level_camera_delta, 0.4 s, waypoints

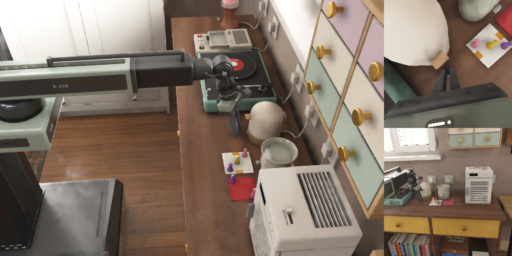R 158 970 1009, 25 96 -13, -43 -1 -90, 11. Camera 996, 0 69 72, 100 1 0

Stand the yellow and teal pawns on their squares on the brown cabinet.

R496465495484500466489
